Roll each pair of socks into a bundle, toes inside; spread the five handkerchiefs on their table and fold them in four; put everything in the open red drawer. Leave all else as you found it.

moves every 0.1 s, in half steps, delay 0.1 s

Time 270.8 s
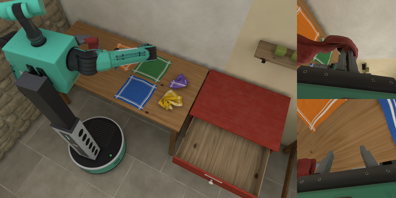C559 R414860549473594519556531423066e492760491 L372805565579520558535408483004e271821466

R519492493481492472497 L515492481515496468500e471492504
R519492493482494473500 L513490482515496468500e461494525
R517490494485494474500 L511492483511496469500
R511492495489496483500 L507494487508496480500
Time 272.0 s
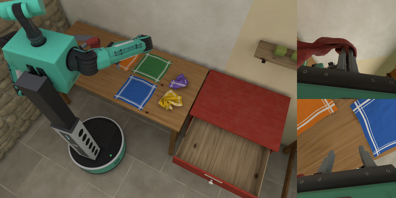C559 R420858547500600499565500424060e486754504 L377803560577485562506405470004e263819467

hold
hold
hold
hold
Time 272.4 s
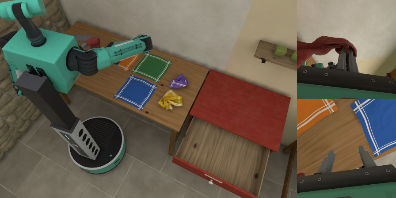C559 R420858547500600499565500424060e486754504 L377803560577485562506405470004e263819467

hold
hold
hold
hold
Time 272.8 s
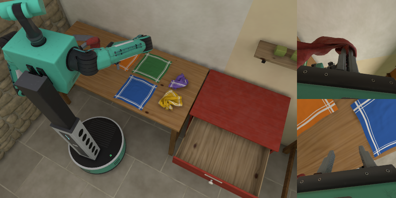C559 R420858547500600499565500424060e486754504 L377803560577485562506405470004e263819467

hold
hold
hold
hold
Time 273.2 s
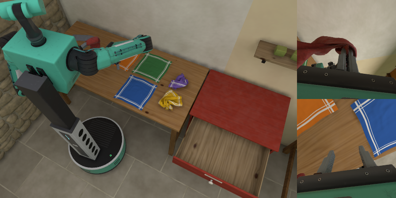C559 R420858547500600499565500424060e486754504 L377803560577485562506405470004e263819467

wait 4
L499498498495502494500
L499498498468508472500
L499498498440514450500
L497498499426516439500
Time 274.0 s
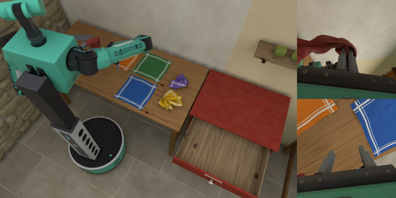C559 R420858547500600499565500424060e486754504 L377803560577485562497402481004e262819467

L497498499423516438500
L499498498425516437500
L499500498425516437500
L497500499423518438500e497500508
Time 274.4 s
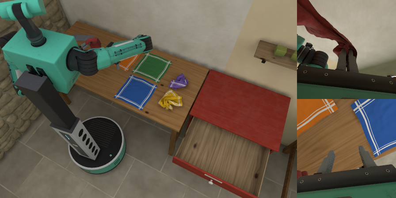C559 R420858547500600499565500424060e486754504 L377802560577485562458414531004e262819468

L499498498422518436500e495500512
L500498496422516436500e484498526
L498498496426516439500
L497500499434514446500e541508452
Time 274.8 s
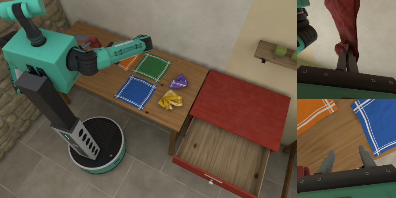C559 R420858547500600499565500424060e486754504 L377803560577485562436473572004e259819472

L499500498442512453500e542508451
R500498496 L500500496445512454500
L499500498438514449500
L497500499428516443500
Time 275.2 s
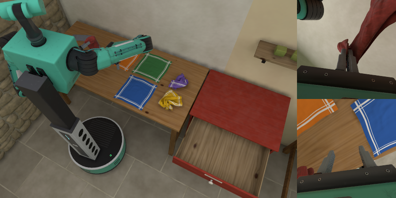C559 R420858547500600500565500424060e486754504 L377803560577485562448542575004e265820465

L497500499423516438500
L497500499422516436500
L500500496423516438500
L500498496424516440500
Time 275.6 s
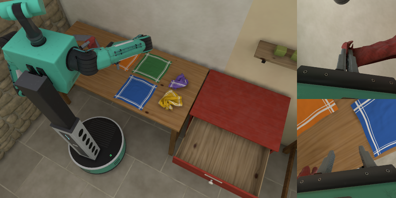C559 R420858547500600499565500424060e486754504 L377803560577485562487591538004e263819466

L498498496423516438500
L499500498422516436500
L499500498423516438500
L499498498423518438500
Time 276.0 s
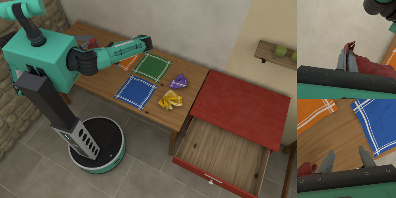C559 R420858547500600499565500424060e486754504 L377803560577485562534592480004e263819467

L498498496423518438500
L498498496423516438500
L499498498423516438500
L499498498431514443500
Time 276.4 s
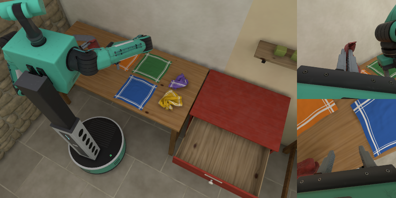C559 R420858547500600499565500424060e486754504 L377803560577485561559550437004e262819468

L499498498460508466500
L499498498487502488500
hold
hold
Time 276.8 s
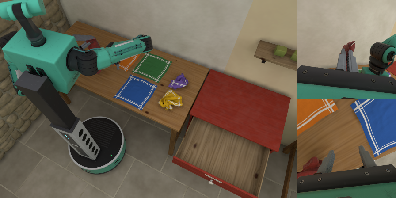C559 R420858547500600499565500424060e486754504 L377803560577485562563500422004e263819467

L498498496
hold
hold
hold
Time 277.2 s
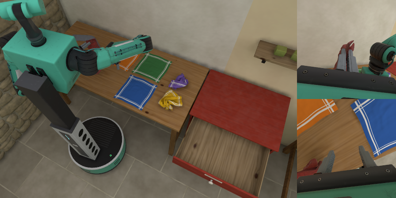C559 R420858547500600499565500424060e486754504 L377803560577485562563501422004e263819467

hold
hold
hold
hold
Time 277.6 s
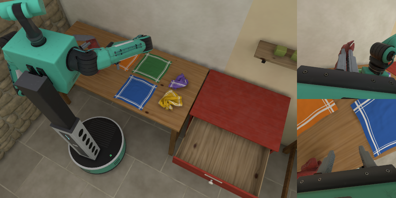C559 R420858547500600499565500424060e486754504 L377803560577485562563501422004e263819467

hold
hold
hold
hold
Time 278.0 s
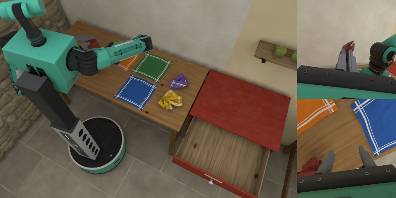C559 R420858547500600499565500424060e486754504 L377803560577485562563501422004e263819467

hold
hold
hold
hold
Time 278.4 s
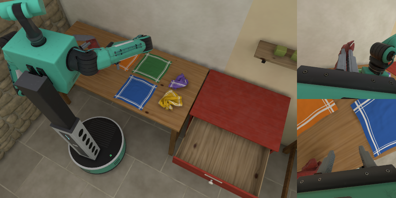C559 R420858547500600499565500424060e486754504 L377803560577485562563501422004e263819467

hold
hold
hold
hold
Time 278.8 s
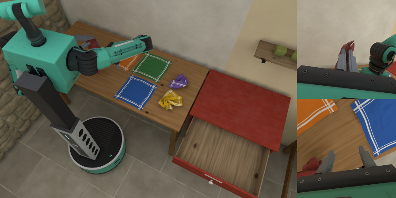C559 R420858547500600499565500424060e486754504 L377803560577485562563501422004e263819467

hold
hold
hold
hold
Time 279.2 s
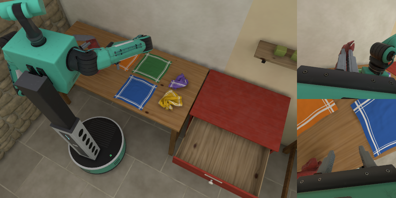C559 R420858547500600499565500424060e486754504 L377803560577485562563501422004e263819467

hold
R504484512500500500497 L502502461497500504500
R509468527 L506504425495500507500
R507462532 L506506419493500508500
R503464532 L504508433494500505500
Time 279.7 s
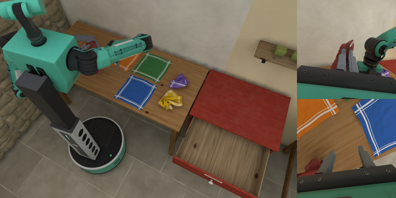C559 R421855550500600499565500424057e486752504 L377803552577488562563501422004e263818460

R499466532e491478518 L501512454494500505500
R495468534502500499496 L498514474493500508500
R492470533 L495520494495500507500
R489468531500500500500 L489528510496500505500
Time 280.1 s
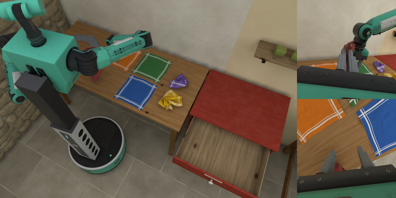C559 R421847557500600500565500424053e485747507 L378806541578496563563501422004e263814449

R486470525 L485538523496500505500
R484472522500500500497 L478544532496498505500
R479472520 L476546537496498505500
R475472517 L476546537496498505500
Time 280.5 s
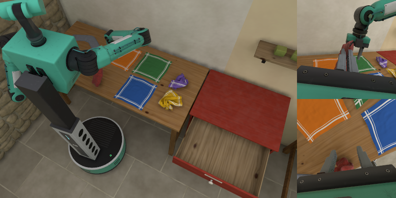C559 R418841564500600500565500424050e482745511 L375814546577501563563501423004e260815453

R473474514 L476542537
R471474513 L477538534497500504500
R463474515 L479534533496500505500
R459474516499500498497 L478534536496498505500
